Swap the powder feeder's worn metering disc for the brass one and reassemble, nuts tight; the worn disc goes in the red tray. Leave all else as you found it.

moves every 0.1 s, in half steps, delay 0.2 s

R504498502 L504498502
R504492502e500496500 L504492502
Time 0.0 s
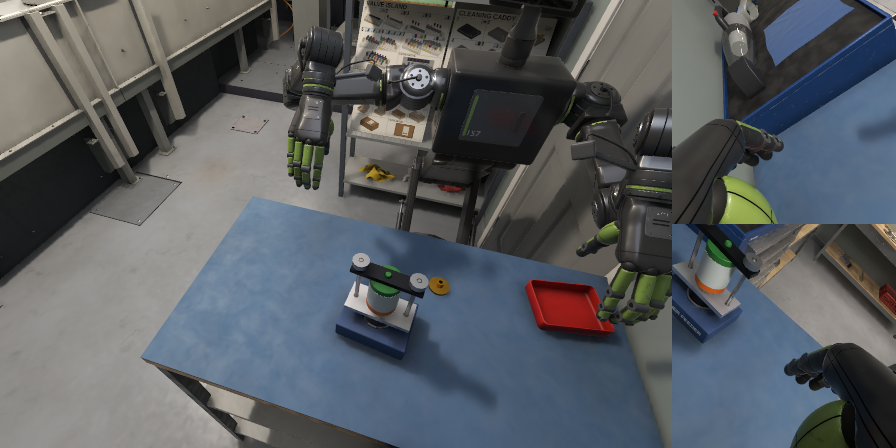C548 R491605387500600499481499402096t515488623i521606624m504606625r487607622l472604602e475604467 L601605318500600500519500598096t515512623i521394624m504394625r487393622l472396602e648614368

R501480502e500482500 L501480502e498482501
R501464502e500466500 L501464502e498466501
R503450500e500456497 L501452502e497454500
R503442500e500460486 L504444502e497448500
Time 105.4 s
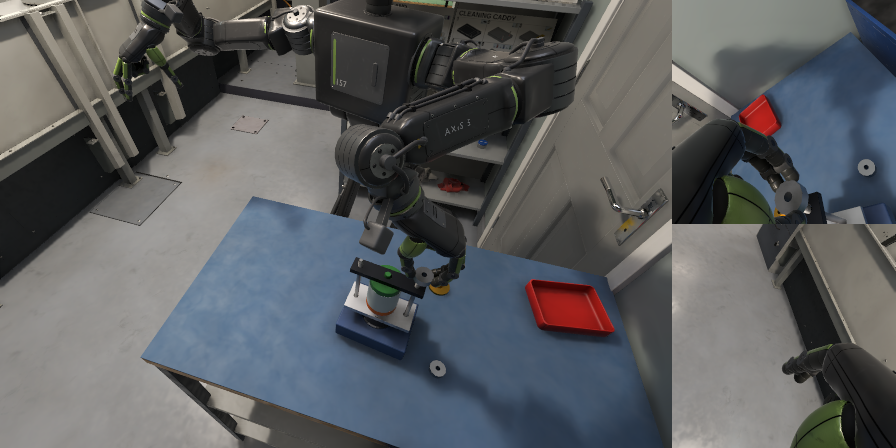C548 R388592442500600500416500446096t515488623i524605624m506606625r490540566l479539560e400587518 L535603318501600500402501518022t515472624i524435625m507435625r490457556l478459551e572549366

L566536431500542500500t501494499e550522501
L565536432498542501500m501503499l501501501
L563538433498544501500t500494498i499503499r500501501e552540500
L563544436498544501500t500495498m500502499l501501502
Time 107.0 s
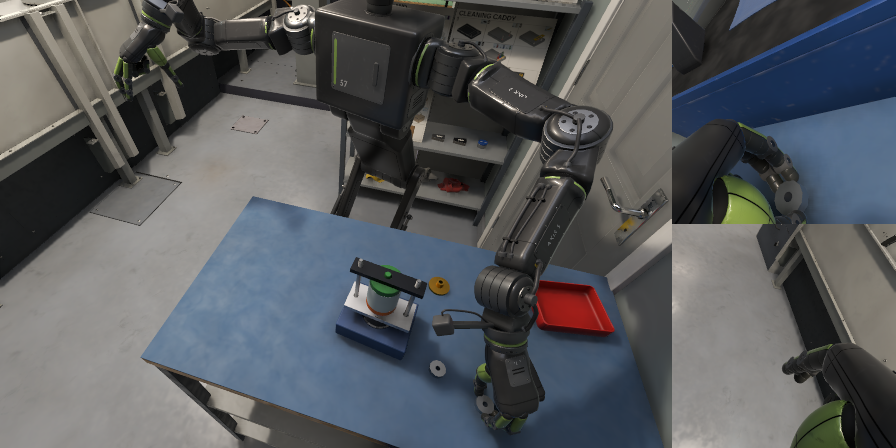C548 R388592442500600500416500446096t515488623i524605624m506606625r490540566l479539560e400587518 L566653286501600500477500597022t515472624i524435625m506435626r490457556l478458551e601575369

Lt500496499i500502499r500501502l501501502
Lt500494499i500503499r500501503
L500496503t501489498i499505499m500505499r500500502
Lt502484496i499508498m500507497r500499500
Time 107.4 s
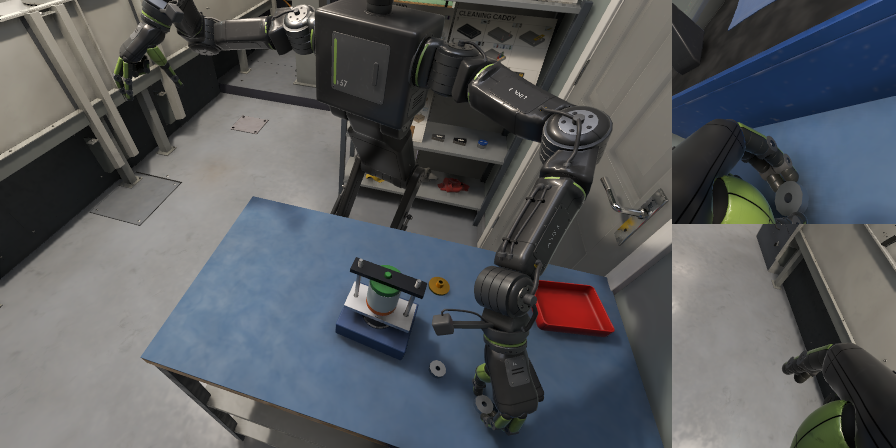C548 R388592442500600500416500446096t515488623i524605624m506606625r490540566l479539560e400587518 L566653286501600500477500597024t514473624i523435625m506435626r490458557l478458551e601575369

Lt502483495m500508497r500499498l500499499
Lt501487496i499507498m500507497
Lt501490497i499506498m500505498l500499498
Lt501492498i499505499
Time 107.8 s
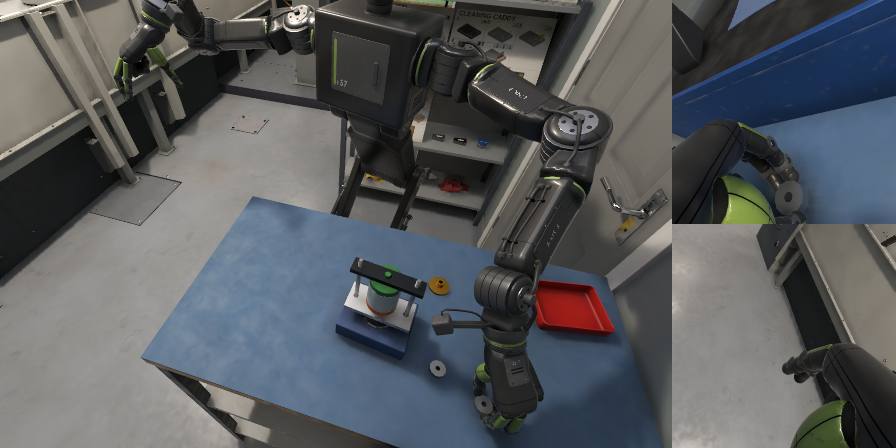C548 R388592442500600500416500446096t515488623i524605624m506606625r490540566l479539560e400587518 L566653286500600500477500597022t515472624i524435625m507435626r490457558l478459553e601575369

Lm499504499r500500499
L500502503t501487497i498506498m499505498
L500508503m500506498
L501508502
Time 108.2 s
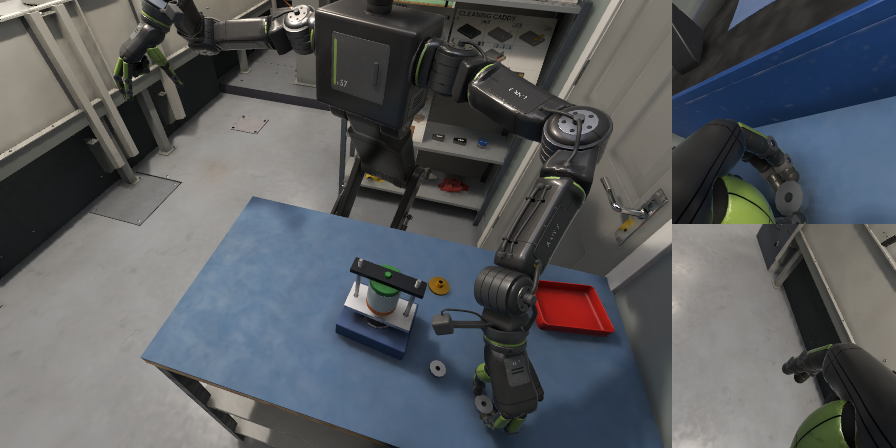C548 R388592442500600500416500446096t515488623i524605624m506606625r490540566l479539560e400587518 L566653286500600500477500597023t515473624i524435625m507435625r490457556l478458551e601575369

L501508502i499507498m500506498
L500508503t501486496
L500506503
L501496502
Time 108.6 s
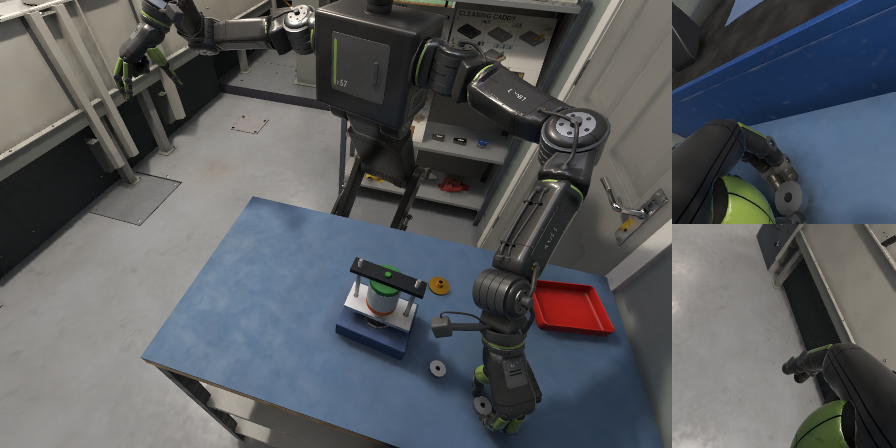C548 R388592442500600500416500446096t515488623i524605624m506606625r490540566l479539560e400587518 L566655286500600500477500597023t515473624i523435625m507435625r490457556l478458551e600576369

L501496502t501485496i499508498m500507498
hold
hold
hold
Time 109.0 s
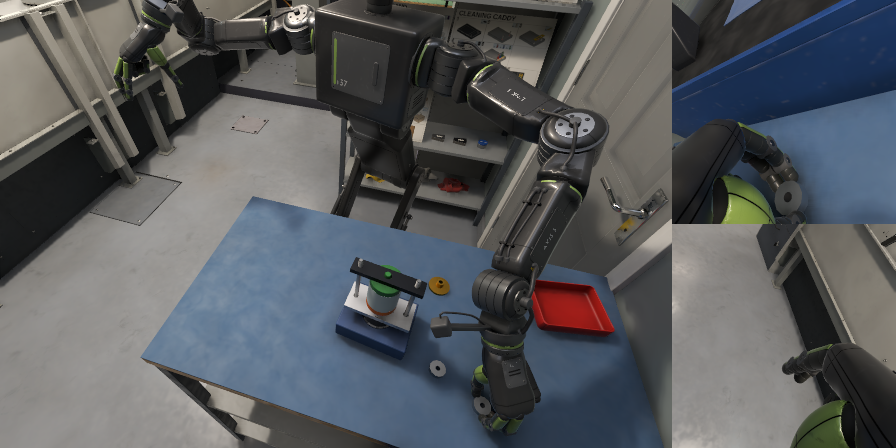C548 R388592442500600500416500446096t515488623i524605624m506606625r490540566l479539560e400587518 L566655286500600500477500597022t515472624i523435625m506435626r490457556l478458551e600576369

hold
Lt501490497i499506498m500505498
Lt500497500i500502500m500501500
Lt500501500i500499500m500499500
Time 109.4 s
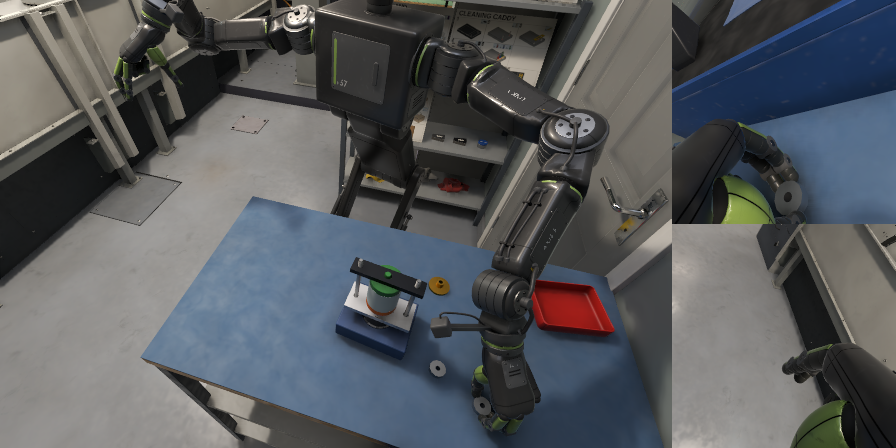C548 R388592442500600500416500446096t515488623i524605624m506606625r490540566l479539560e400587518 L566655286500600500477500597022t515472624i524435625m506435626r490457556l478458551e600576369

Lt500503500i500496500m500496500
Lt500505500i500494500m500493500
Lt500511500i500488500m500487499r500502504l500501501
Lt500508500i500492500m500491499r500501504l501502505
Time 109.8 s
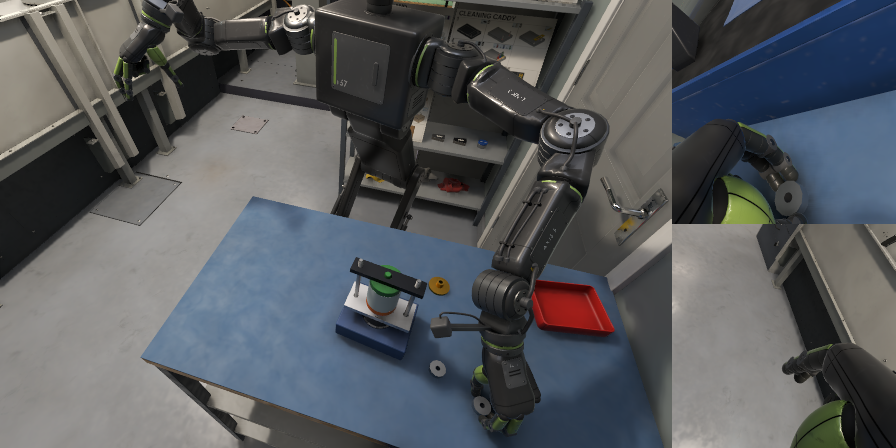C548 R388592442500600500416500446096t515488623i524605624m506606625r490540566l479539560e400587518 L566655286500600500477500597027t514475624i524433625m506433626r490457556l478458551e600576369

Lr500502507l500502504
Ll501502506
Lt501500500m500501500r500501505l500501504
Lr500500502l501501504
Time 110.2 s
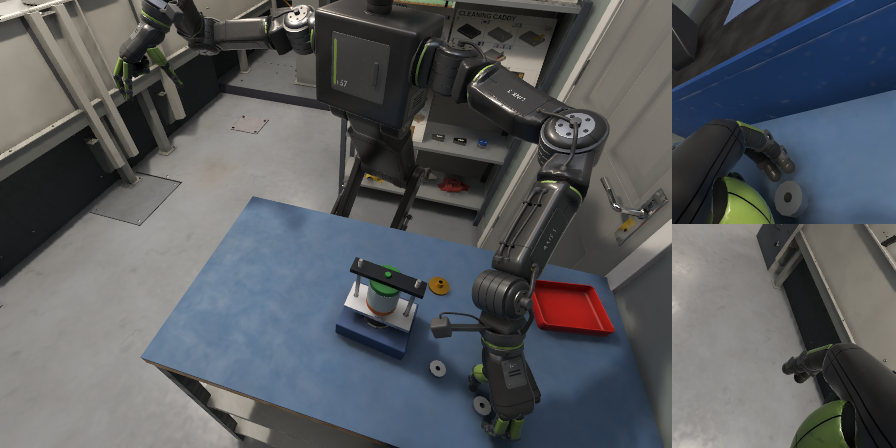C548 R388592442500600500416500446096t515488623i524605624m506606625r490540566l479539560e400587518 L566655286500600500477500597045t514483624i524424625m506422625r490459562l478460555e600576369

Lr500500502l500500502
L500494503
L500478503
L501456502500502500500
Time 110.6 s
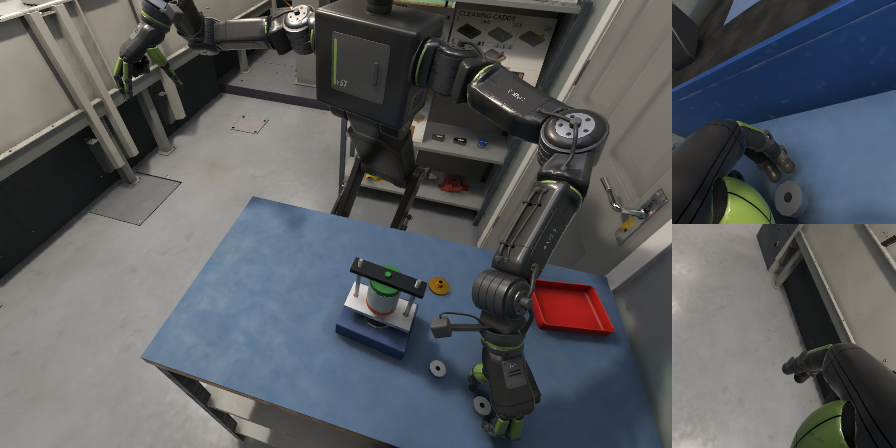C548 R388592442500600500416500446096t515488623i524605624m506606625r490540566l479539560e400587518 L566655286500600500477500597045t515483624i524424625m506423625r490460565l479461559e600576369

L502432503500512500500
L501414504500524500500
L496400505501530502500
L490396507501534502500
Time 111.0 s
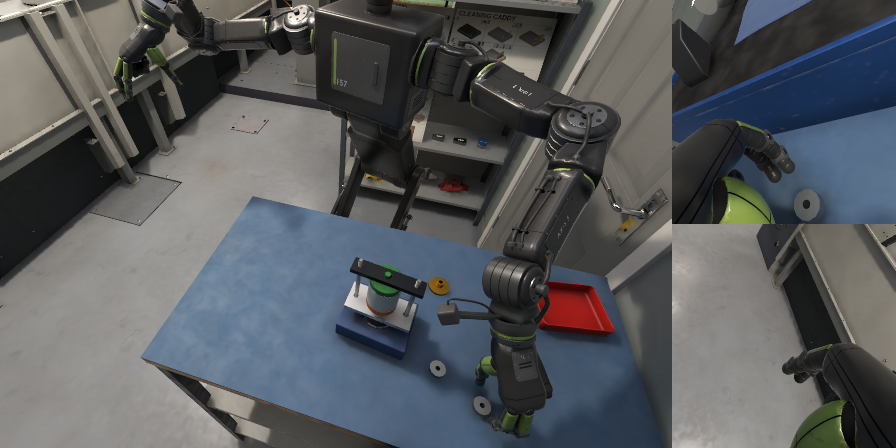C548 R388592442500600500416500446096t515488623i524605624m506606625r490540566l479539560e400587518 L566642286501600500486501599045t515483624i524424625m506423625r490460566l479461559e605572371

L477400516500538500500e522474517
L459408529500538500500e512474511
L441424542500536500500e509482509
L428440551500536500500e498482501
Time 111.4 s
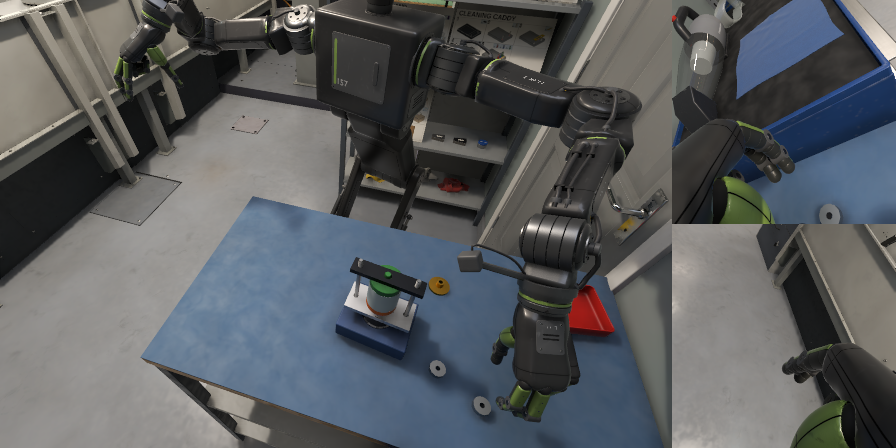C548 R389592442500600500416500446096t515488623i524605624m506606625r490540566l479539560e400587518 L562623288500600499510501600045t515483624i524424625m506423625r490460566l479461559e610569374

L422452555500536500500
L418460558502534499500
L418464558503532500500
L418464558501532502500
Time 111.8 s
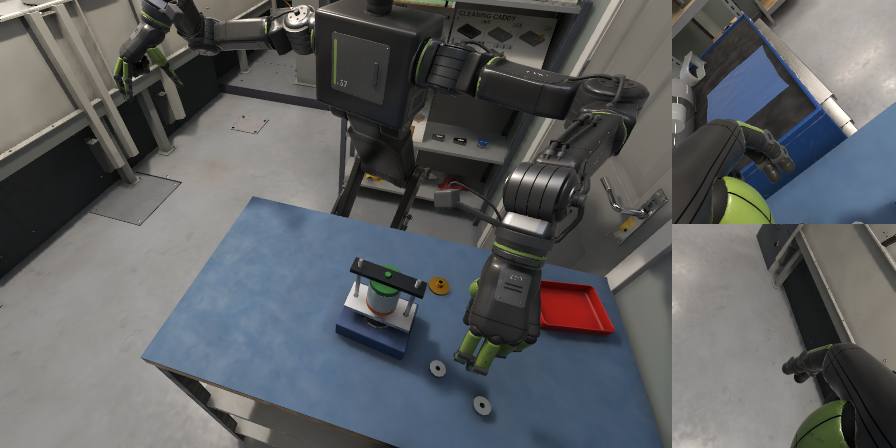C548 R388592442500600500416500446096t515488623i524605624m506606625r490540566l479539560e399587518 L544610301501600499539500592045t515483624i524424625m506423625r490460566l479461559e610564375

L417464559501532502500
L417464559500532500500e469478487
L417464559500532500500e466476487
L418462558501532502500e461476486
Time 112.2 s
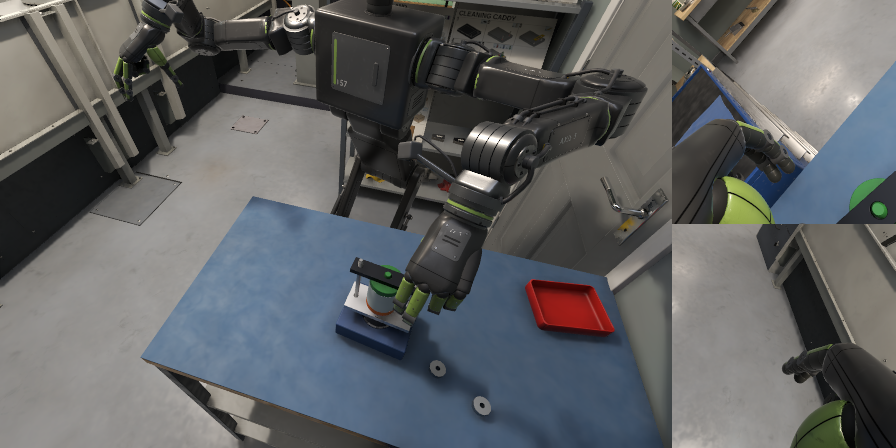C548 R388592442500600500416500446096t515488623i524605624m506606625r490540566l479539560e399587518 L528603312500600500558500582045t515483624i524424625m506423625r490460566l479461559e607562373

L418464558501532502500e458478486
L422464555500532500500e454478486
L430468550500528500500e455480488
L443474540501522502500
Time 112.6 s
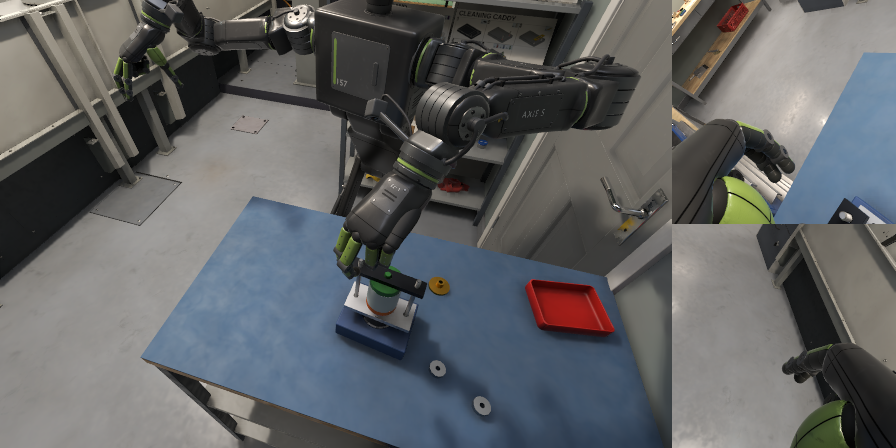C548 R388592442500600500416500446096t515488623i524605624m506606625r490540566l479539560e400587518 L509596324500600500576500565045t515483624i524424625m506423625r490460566l479461559e599557371

L470486524501512502500
hold
L504498502
hold
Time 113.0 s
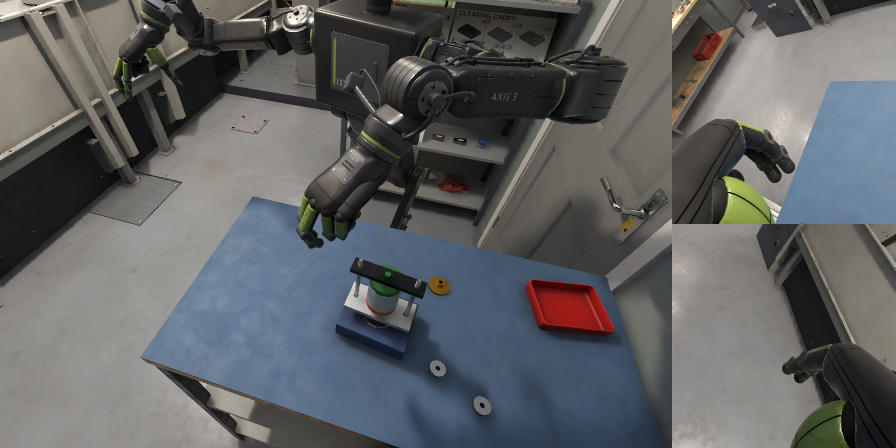C548 R388592442500600500416500446096t515488623i524605624m506606625r490540566l479539560e400587518 L499592331500600500584500554045t515483624i524424625m506423625r490460566l479461559e591553369

L503498500
hold
L503500500
L504500499
hold
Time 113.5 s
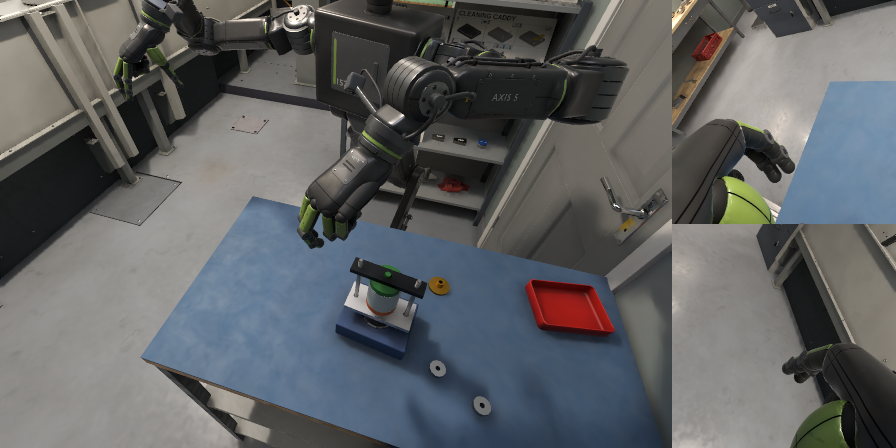C548 R388592442500600500416500446096t515488623i524605624m506606625r490540566l479539560e400587518 L499592331500600500584500554045t515483624i524424625m506423625r490460566l479461559e591553369

hold
hold
B500500504
B500501514
B500503527
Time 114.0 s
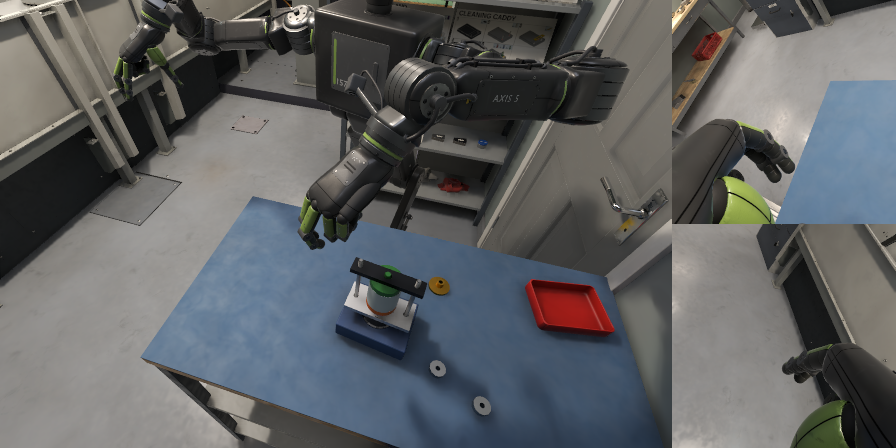C548 R388592442500600500416500446096t515488623i524605624m506606625r490540566l479539560e400587518 L499592330500600500584500554045t515483624i524424625m506423625r490460566l479461559e591554369

B500505540
B501506552
B501507561
B500507568
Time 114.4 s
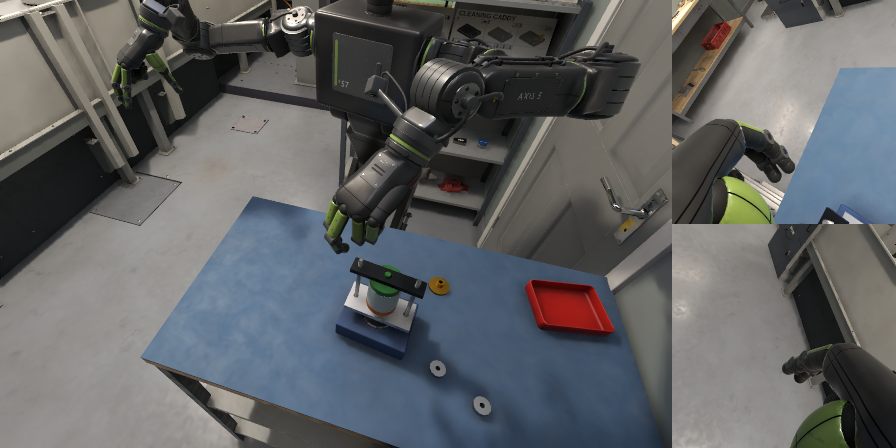C548 R392592432500600500420500440096t515488623i524605624m506606625r490540566l479539560e398587508 L511592328500600500580500561045t515483624i524424625m506423625r490460566l479461559e600554373

B500508573
B500508575
B500508573
B500508570
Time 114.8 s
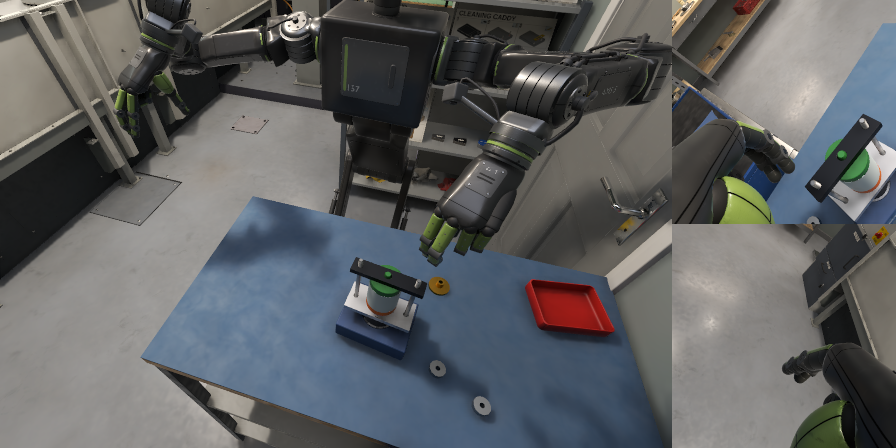C548 R408592403500600500434500425096t515488623i524605624m506606625r490540566l479539560e398587479 L545592326500600500566500575045t515483624i524424625m506423625r490460566l479461559e623554388

B501507564
B500506556
B500505545
B500503533
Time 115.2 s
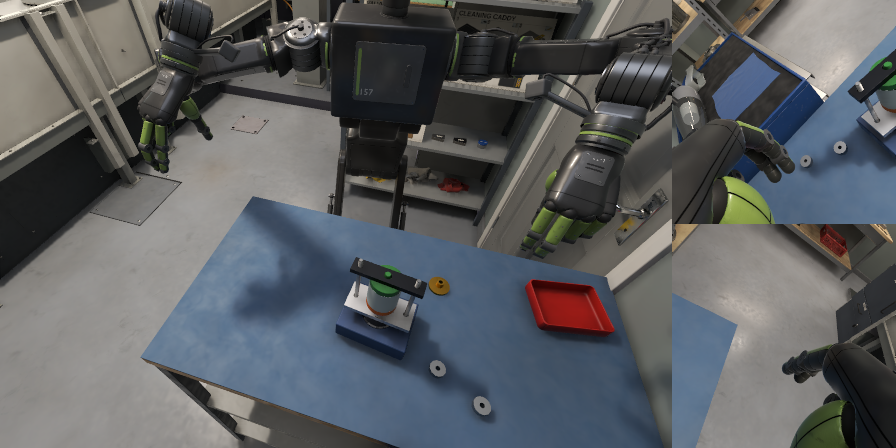C548 R430592378500600500452500412096t515488623i524605624m506606625r490540566l479539560e403587450 L581592331500600500548500588045t515483624i524424625m506423625r490460566l479461559e643554409

B500502519
hold
hold
R524502488500500500500t500502501i500497501m500498500e512494475 B500500500
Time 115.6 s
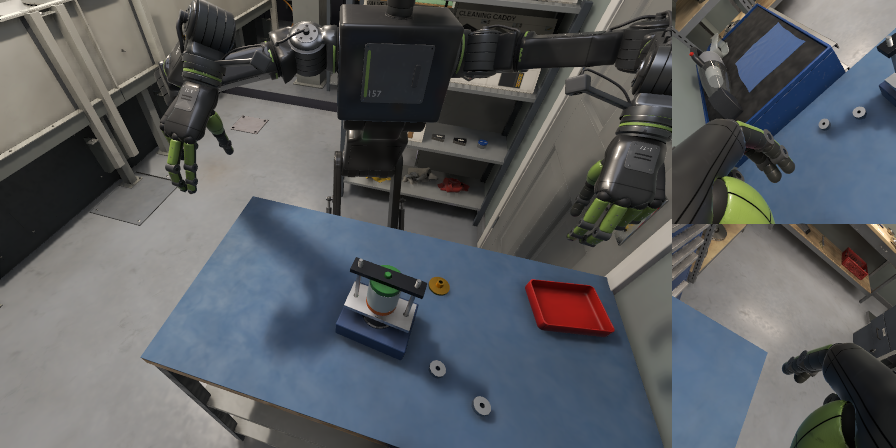C548 R443592367500600500461500408096t515488623i524605624m506606625r490540566l479539560e409587436 L598592337500600500539500592045t515483624i524424625m506423625r490460566l479461559e652554421

R552506476501500502500t500506502i500494502m500497501e519490455
R575508464t500523504i499486503m500488501r500501498l500500498e531484436
R589512457500500503500t500510502i500496501m500497500r500501500l501500500e540478428
R594512456501500504500t500522502i499491501m500490500r500501498l500500498e546470426
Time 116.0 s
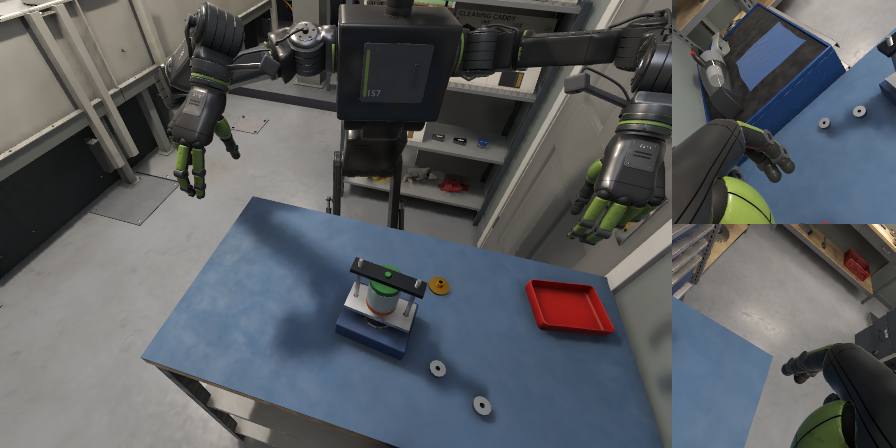C548 R448593364500600501461500408096t515490624i524603625m506605625r490540566l479539560e411586431 L597592337500600500538500592045t515483624i524424625m506423625r490460566l479461559e652554421

R592512457t500488498i500507498m500504499r500500501l500500501e549462431
R591510455500500503500e552456434
R591512455500498503500e560466436 Le500502500
R591512455e567474438
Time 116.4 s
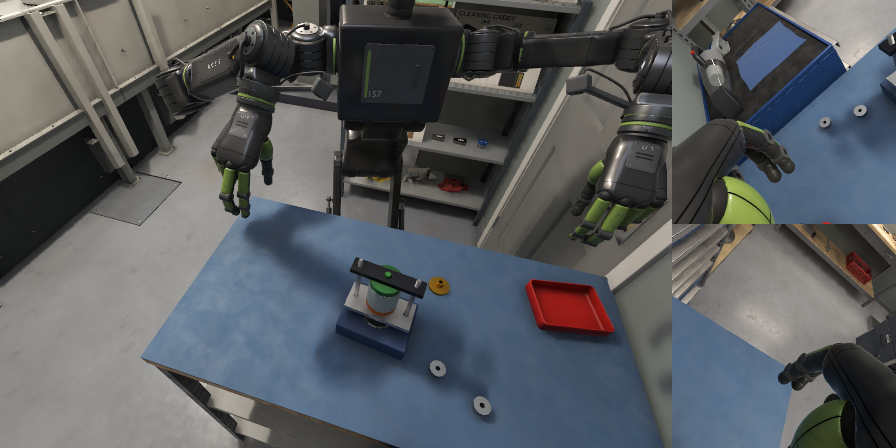C548 R467596354497600502461501408072t515508627i523594627m506596626r490541565l479539558e420579416 L598592337500600500538500592045t515483624i524424625m506423625r490460566l479461559e652554421

R591512455501500502500e573474441 Le499500498
R591512455500500503500e578484445
R591516455500500503500e590494447
R591510455500500503500
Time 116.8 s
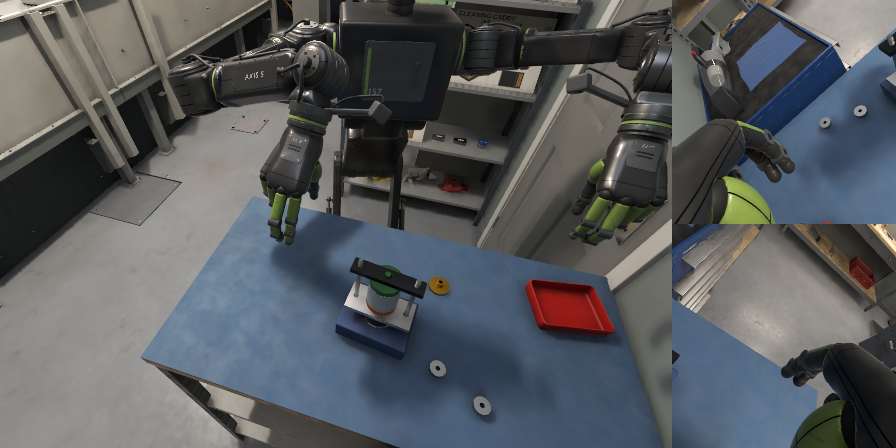C548 R490599342495600503461501408095t515492624i523601625m506602625r490540566l478539559e440572399 L598592337500600500538500592045t515483624i524424625m506423625r490460566l479461559e652553421

R589514457
R589510457500498503500
R583514458
R566520468
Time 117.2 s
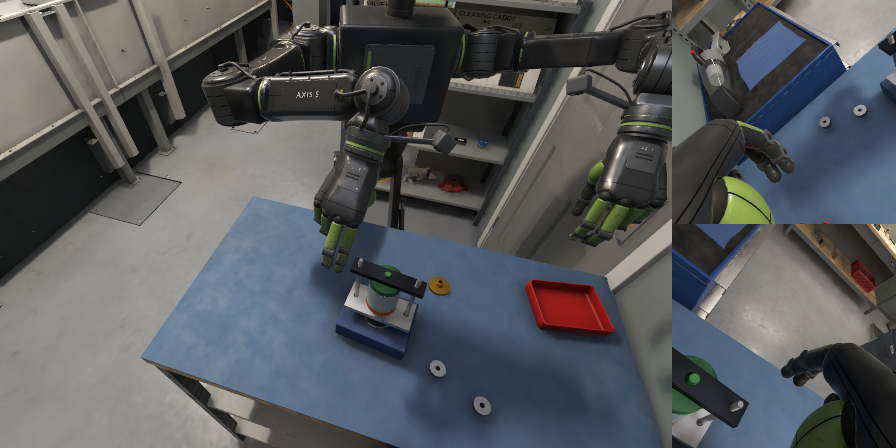C548 R507602333493600504461500408095t515492624i523601625m506602625r490540566l478539559e455571392 L598592337500600500538500592045t515483624i524424625m506423625r490460566l479461559e652554421

R542526480498500501500
R517518490
R502504499500500500500
hold
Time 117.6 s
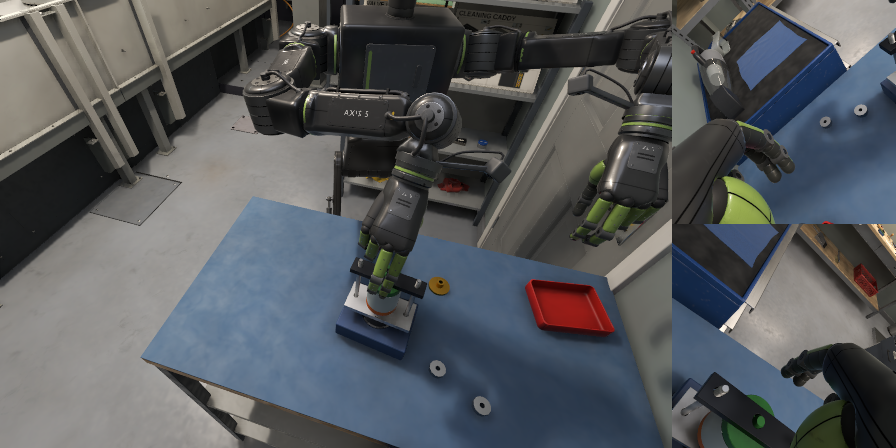C548 R523606325491599504462500407095t515492624i523601625m506602625r490540566l478539559e472572388 L598592337500600500538500592045t515483624i524424625m506423625r490460566l479461559e652554421

hold
hold
hold
R497500502
